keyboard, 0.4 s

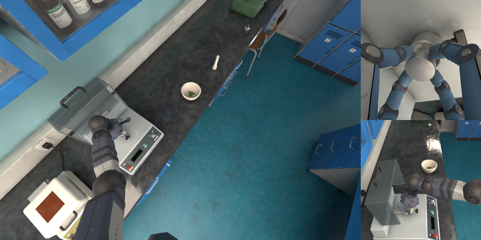R -361 797 243, -9 98 18, -30 15 -94, 35, tips 0 -25 146, 26 0 146, 0 26 146, -25 0 146. Base. Camera 1774, 0 93 36, 100 0 0

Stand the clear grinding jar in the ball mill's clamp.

> z3 thumb 0 -3 0 index 4 0 1 middle 0 4 1 ring -4 0 1
